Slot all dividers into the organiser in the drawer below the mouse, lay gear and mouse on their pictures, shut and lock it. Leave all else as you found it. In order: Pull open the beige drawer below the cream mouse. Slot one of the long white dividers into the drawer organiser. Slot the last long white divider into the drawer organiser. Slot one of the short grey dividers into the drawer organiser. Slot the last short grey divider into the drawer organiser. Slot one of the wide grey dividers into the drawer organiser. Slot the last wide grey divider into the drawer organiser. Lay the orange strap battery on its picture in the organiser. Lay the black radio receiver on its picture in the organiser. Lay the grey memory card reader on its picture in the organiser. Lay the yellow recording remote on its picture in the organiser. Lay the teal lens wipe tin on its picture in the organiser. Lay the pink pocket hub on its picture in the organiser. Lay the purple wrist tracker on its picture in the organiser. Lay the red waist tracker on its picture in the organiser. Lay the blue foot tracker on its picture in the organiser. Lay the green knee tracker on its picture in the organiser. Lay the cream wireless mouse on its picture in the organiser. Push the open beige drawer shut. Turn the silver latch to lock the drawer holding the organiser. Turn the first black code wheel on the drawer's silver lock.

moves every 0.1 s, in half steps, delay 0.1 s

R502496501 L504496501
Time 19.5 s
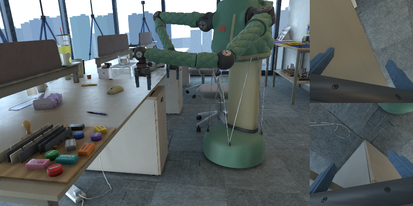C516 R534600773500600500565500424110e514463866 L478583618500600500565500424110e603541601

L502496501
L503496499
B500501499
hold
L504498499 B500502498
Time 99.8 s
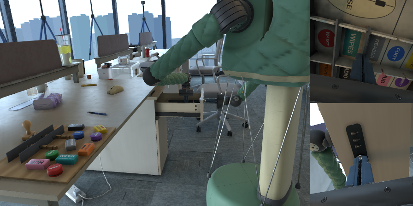C516 R590629684402500520500600500004e735551713 L556642703501600500402501520002e494559596

L501498498502500501512
hold
hold
hold
L500492500
L500476500
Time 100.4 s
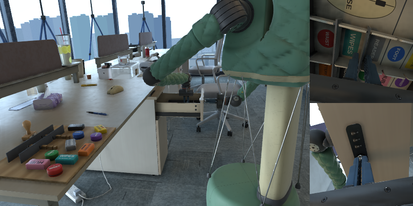C516 R590629684402500520500600500004e735551713 L556642703500600500402500520014e494559596

L497452495e487478506
L487422470498500499500e465464490
L474400445497500501500
L458404410497500501500
L447416387496500501500
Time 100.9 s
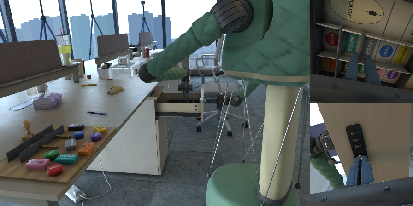C516 R590629684402500520500600500004e735551713 L553628698500600499402500520014e487552592

L438430372e425462397
L433434368494500500500e427458391
L431440365e434456383
L434446364494500500500e441456379
L432448363
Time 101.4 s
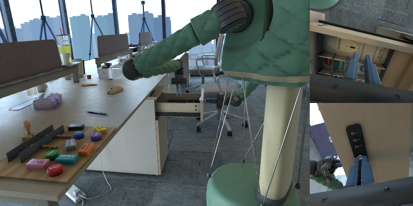C516 R590629684402500520500600500004e735551713 L536608664500600496402500520014e465540559

L432452363493500502500
L430454363
L429456365494500500500
L427458364494500500500e479442354
L429458366e490438353
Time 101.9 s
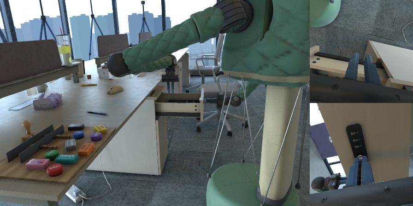C516 R590629684402500520500600500004e735551713 L518597630499600492402500520014e456527522

L427460366496500501500e500436348
L427462364496500501500e514438346
L427464364495500503500e524436348
L426466368495500503500e535438351
L425466365494498500500e546436349
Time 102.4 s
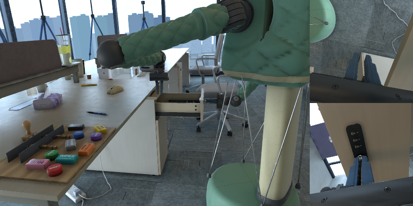C516 R590629684402500520500600500004e735551713 L500587595497599489402500520014e460510481

L427468366494500500500e556438358
L423470365e567434358
L426472368496500501500e572438372
L422470366495498503500
L424472369495500503500
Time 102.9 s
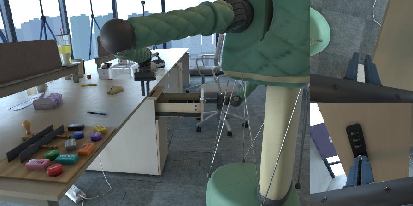C516 R590629684402500520500600500004e735551713 L480580561498599485402501520014e479493444

L422474368495500503500
L422476368496500501500
L423478371496500501500
L422478368495500503500e573466438
L420478368495500503500e571472446
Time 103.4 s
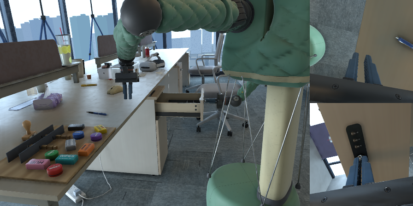C516 R590629684402500520500600500004e735551713 L459574527497598482402500520014e501480422

L420478368495500503500e566476453
L419482370
L421484372495500503500
L418484373495500503500
L417486371495500503500e526490485
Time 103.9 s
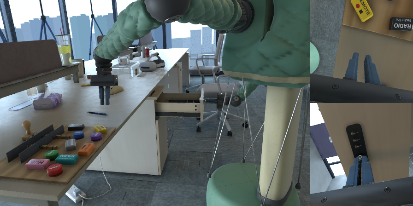C516 R590629684402500520500600500004e735552713 L438570493496598478402500520014e515473412

L415488375495500503500e518498489
L415488375495500503500e508498496
L414492372495500503500e500502500
L413492376495500503500e490506505
L412496378495500503500e480510510
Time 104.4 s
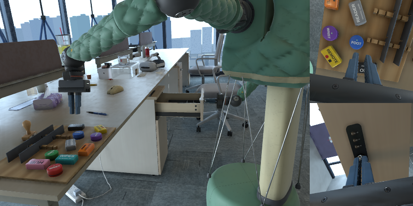C516 R590629684402500520500600500004e735551713 L416568460495597475402500520014e519473410

L413498382495500503500e472510516
L426500399e469512517
L439502416496500501500
L455500445
L473502468
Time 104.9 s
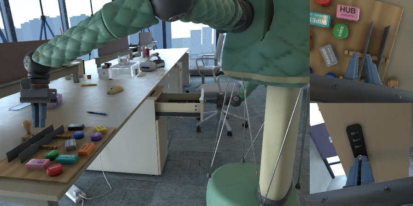C516 R590629684402500520500600500004e735551713 L398569435495596472402500519014e514475413

L489498488
L497496497
L501496503499500502500
hold
L503498503
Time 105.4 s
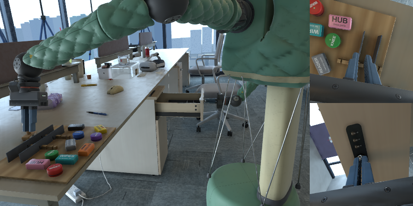C516 R590629684402500520500600500004e735551713 L394569430494596472402500519014e512475414

L504506512506500500500
L506516521515500499500
L509526530525500496500
L513534538532502494500
L512538540532502494500
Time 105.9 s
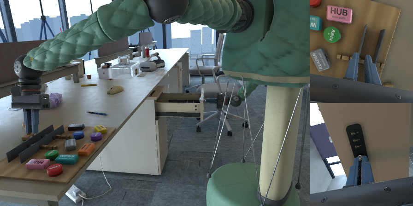C516 R590629684402500520500600500004e735551713 L395574435496599483402500520014e511476415

L509540535527500496500
L506538521518500497500
L504532508
L504518501
L504504501
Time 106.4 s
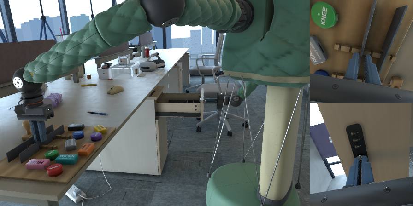C516 R590629684402500520500600500004e735551713 L396585441500600500402500520014e509478416

hold
hold
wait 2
L506496502
hold
L504494501
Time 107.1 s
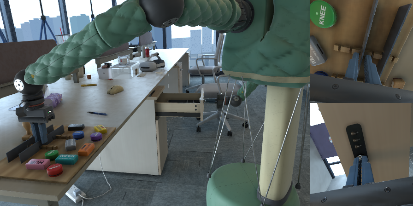C516 R590629684402500520500600500004e735551713 L396585441499600500402500520014e509478416

hold
L502496501
L502496501500500500486
hold
hold
hold
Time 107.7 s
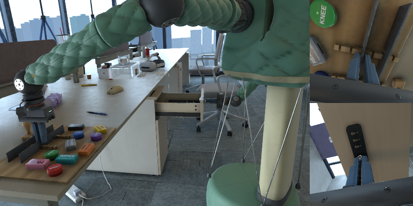C516 R590629684402500520500600500004e735551713 L396585441500600500402500520002e509478416

L502494501
L502478501
L504454501
L513420517e527496484
L526398541
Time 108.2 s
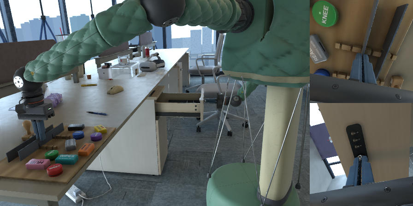C516 R590629684402500520500600500004e735551713 L396581442500600500402500520002e510477415

L549412580
L567450609
L576480631
L579492636503500499500e500502500
L579500634e495506503
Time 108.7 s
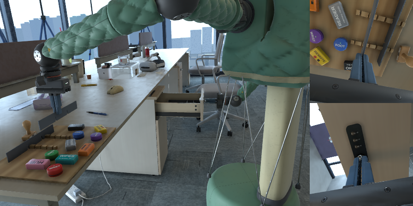C516 R590629684402500520500600500004e735552713 L411565466499600499402499520002e518474410

L583502637e487508506
L581504637e474506515
L581506637e466512518
L581508635503500499500e461516523
L579506636503500499500e453518528
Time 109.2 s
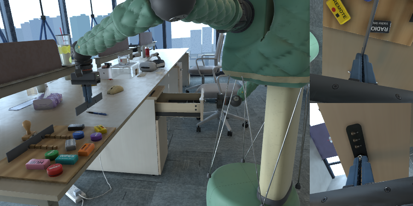C516 R590629684402500520500600500004e735551713 L431566501499600500402499520002e513476413

L578506634
L579508634
L579506636503500499500
L579506636
L579506634
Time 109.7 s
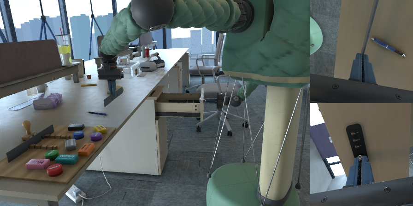C516 R590629684402500520500600500004e735552713 L449568532500600501402499520002e501480422

L579506636
L578506632
L578506634503500499500e411540603
L579506636
L577504635
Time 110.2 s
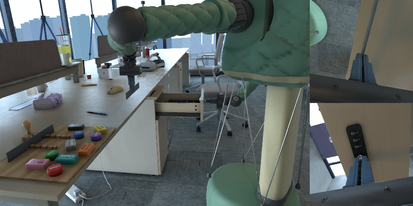C516 R590629684402500520500600500004e735551713 L470571570500600502402500520002e475493449

L580508632
L579506634
L579508636e433548661
L577508635503500499500e445544663
L579510636e456546669
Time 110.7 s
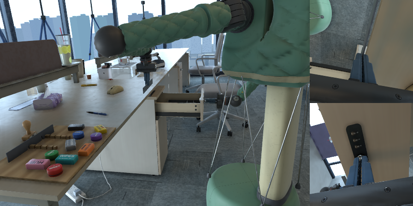C516 R590629684402500520500600500004e735551713 L490574605500600502402500520002e457505487

L579512634e468546671
L576512631e479542668
L576514633e491542670
L576520633502500501500e504546666
L576522631e515542663
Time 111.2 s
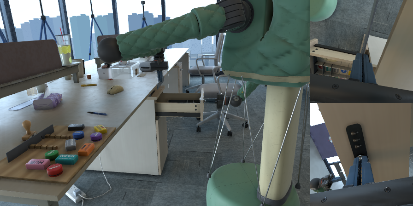C516 R590629684402500520500600500004e735551713 L509578640501600502402500520002e453516531

L575528629e524540656
L571532627504500499500e535538649
L571544627e545542644
L567554622
L562572611
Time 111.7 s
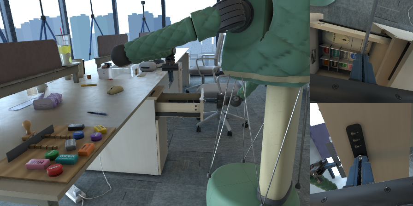C516 R590629684402500520500600500004e735551713 L529587674501600503402500520002e462526569

L557590601
L545610580e562560580
L534626562e558562560
L516618533
L508604515
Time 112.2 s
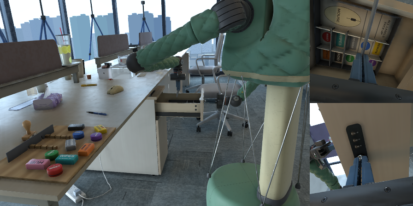C516 R590629684402500520500600500004e735552713 L541614696501600504402501520002e477541588

L499576502
L499546497
L497520497
L497504497502500501500
L499498497
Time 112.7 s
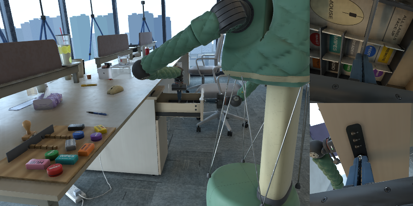C516 R590629684402500520500600500004e735552713 L542629697501600504402500520002e480547588

hold
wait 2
L499498497
L497498495
L497498495
hold
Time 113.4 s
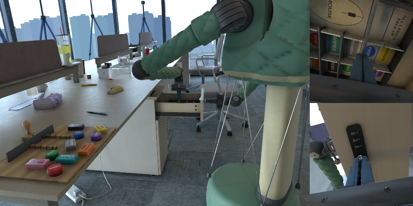C516 R590629684402500520500600500004e735551713 L541629697501600505402500520002e480547587

hold
L501508498
L501516498500502500500
L499520497
L499512497
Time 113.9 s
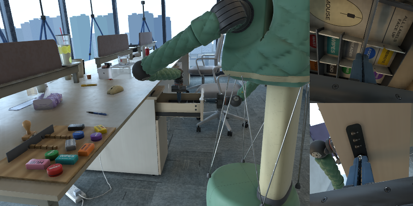C516 R590629684402500520500600500004e735551713 L541632697501600505402500520002e481548587

L500508494
L500502494
L498500493
L499498496498500499500
L501504498496500501500e507496517
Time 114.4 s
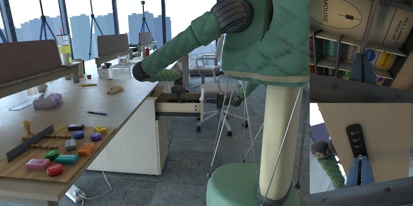C516 R590629684402500520500600500004e735551713 L541634696501600505402500520002e481549586

L500510500493500502500
L500516500493500502500
L500522500496500501500
L502528501
L500528500
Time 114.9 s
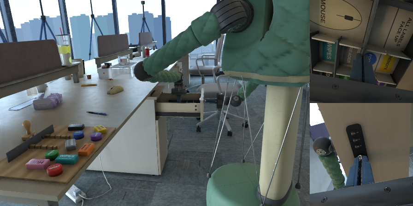C516 R590629684402500520500600500004e735551713 L541638696500600500402500520002e483549589

L501518498
hold
hold
L501498498500500500512
hold
hold
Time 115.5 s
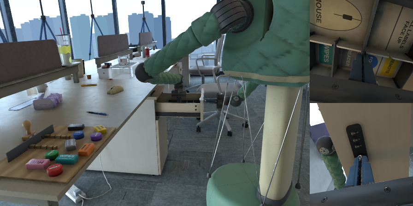C516 R590629684402500520500600500004e735551713 L541642697500600500402500520002e484551589

hold
L501486498
L499464497
L493434483
L484406459498500499500e458456473
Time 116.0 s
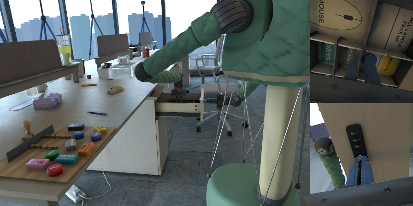C516 R590629684402500520500600500004e735551713 L541636696500600500402500521014e482549588

L469396428497500501500e441446449
L459406402496500501500e437450424
L450418380496500501500e434454402
L447428375496500501500e441458394
L440432370496500501500e444454384
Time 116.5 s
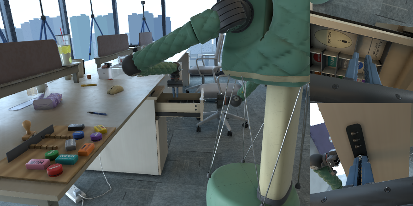C516 R590629684402500520500600500004e735551713 L530613671499600498402500521014e466536567

L441438368494500500500e450452380
L441442368494500500500e458452378
L440444366494500500500e465452370
L436448369496500501500e473450367
L434450368496500501500e481448361
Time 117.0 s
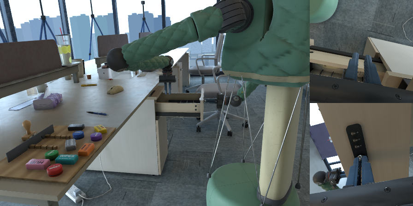C516 R590629684402500520500600500004e735551713 L514599638499600494402500521014e455523533

L435452366494500500500e490446360
L435454366494498500500
L433456366494498500500
L433458368496500501500
L432460370495500503500e529444358
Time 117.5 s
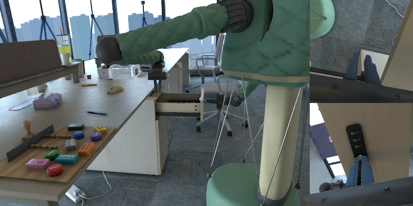C516 R590629684402500520500600500004e735551713 L497587605498599490402500520014e456509494

L431460367495500503500e540444355
L428462368496500501500e550444357
L429466371496500501500e558448363
L427468370494500500500
L426466368493500502500
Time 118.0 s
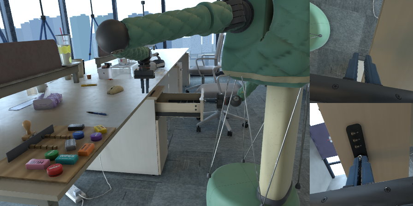C516 R590629684402500520500600500004e735551713 L479578571498599486402500520014e470495457

L426468370
L427470372495500503500
L424472369
L426476374496500501500
L424478373496500501500
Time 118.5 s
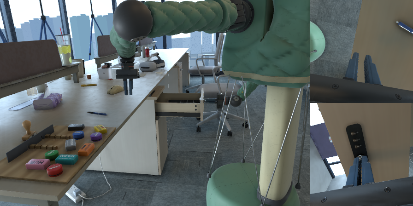C516 R590629684402500520500600500004e735551713 L459572538497598483402500520014e492485429

L424478375495500503500
L421478377495500503500e561482451
L422480375495500503500e553490461
L419482376495500503500e547492467
L419484378495500503500e535486478
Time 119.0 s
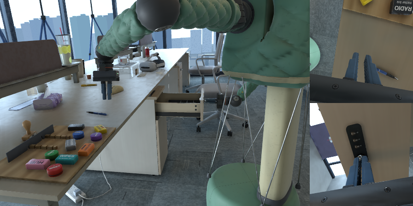C516 R590629684402500520500600500004e735551713 L438567505496598479402500520014e509480416

L417488375495500503500e527494484
L417488377495500503500
L414490378495500503500
L412494380495500503500
L411496382495500503500e489504507
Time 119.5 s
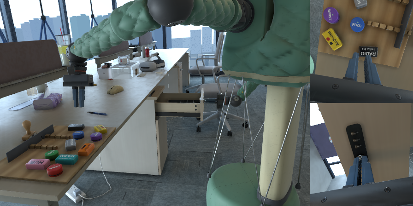C516 R590629684402500520500600500004e735551713 L416566474495597476402500520014e514477413

L410500379495500503500e482510511
L408502385495500503500e473510516
L405504386495500503500e463508523
L412510397495500503500e455516527
L421510414
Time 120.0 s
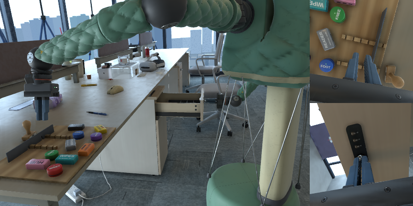C516 R590629684402500520500600500004e735551713 L392568443495596472402501520014e509480416

L437510435497500503500
L459508459
L479502480
L493498496497500501500
L500496500
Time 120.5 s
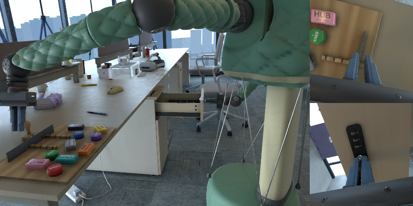C516 R590629684402500520500600500004e735551713 L382570433494596471402500520014e503481420

hold
hold
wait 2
L503494503
L505494504
hold
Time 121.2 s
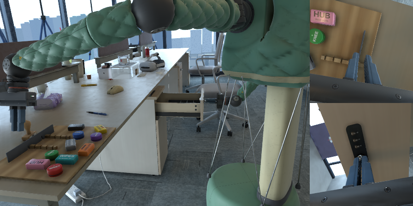C516 R590629684402500520500600500004e735551713 L382570434494595470402500520014e503481420

hold
L502496501
hold
L504504508506500500500
L505512516515500499500
L508522526525500496500
L509530535530500493500
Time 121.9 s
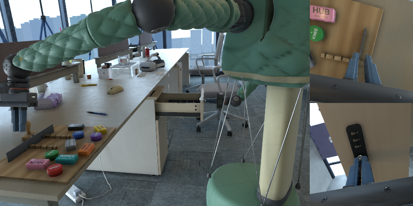C516 R590629684402500520500600500004e735551713 L383572436495597477402500520014e503481420

L509536537532500494500
L508538534531500496500
L508538522520500496500
L505536510509500499500
L503524503
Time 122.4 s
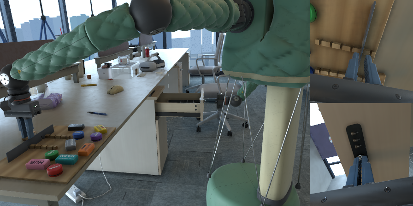C516 R590629684402500520500600500004e735551713 L384582443500600500402500520014e500483422

hold
hold
hold
hold
L502496501500500500486
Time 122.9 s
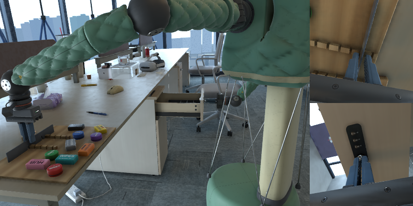C516 R590629684402500520500600500004e735551713 L384585443500600500402500520014e500483422

hold
hold
hold
L503494499
L503478499
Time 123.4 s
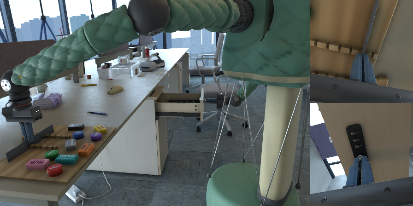C516 R590629684402500520500600500004e735551713 L384585443500600500402500520002e500483422

L504456501
L515428518
L530406537
L554416573e537494472
L573444603
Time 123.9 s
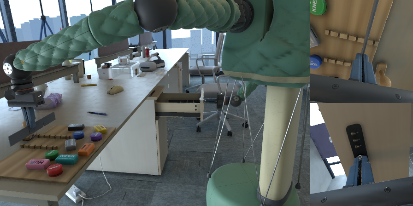C516 R590629684402500520500600500004e735551713 L388570448499600499402499519002e505481419

L584470621
L590482629
L591490632e508500494
L586494632e497506501
L588496635500500500500
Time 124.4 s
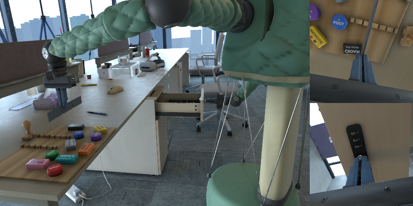C516 R590629684402500520500600500004e735551713 L411564483499600499402499519002e513479413

L585498630
L585500632
L586502634501502498500
L585502632
L581504630
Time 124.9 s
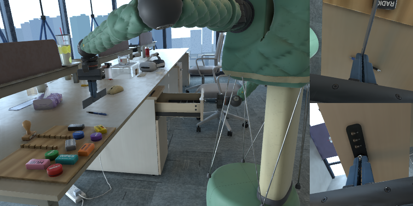C516 R590629684402500520500600500004e735551713 L430564513499600498402499520002e508479417

L581504635500500500500
L581504635
L581506635
L578506632
L578506632e413530589
